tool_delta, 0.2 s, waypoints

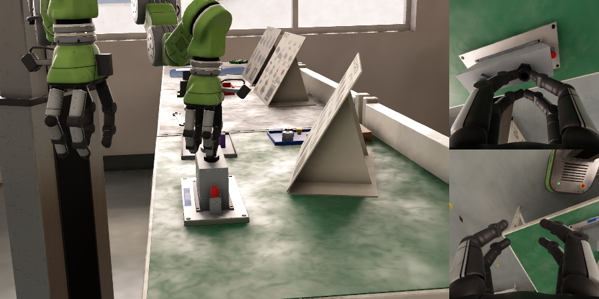R -217 205 874, 0 100 1, 26 -1 96, 52, tips 18 -34 147, 18 34 146, -18 34 147, -18 -33 146. L -52 288 1152, -7 100 2, -23 0 -97, 13, tips 18 14 146, 18 -15 146, -18 -5 143, -18 5 143. Base. Camera 412, -1 24 97, 100 3 0

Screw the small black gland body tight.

R500500500500500500499i500500501m500500500r500500500 L500499501500501502487t500499500i500500501m500501500r500499500 B500500500
